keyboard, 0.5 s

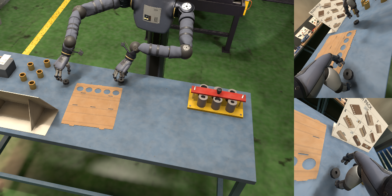R -456 1304 1419, 1 100 0, -55 0 -84, 61, tips 15 9 124, 24 85 125, 6 85 125, -10 40 66, -21 39 59. L -100 1322 1453, 0 100 0, 74 0 67, 62, tips 15 -9 124, 24 -85 125, 6 -85 125, -10 -40 66, -22 -39 60. Base. Camera 1371, 4 72 69, 100 -5 0

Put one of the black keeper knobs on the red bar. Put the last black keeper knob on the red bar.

R> f13
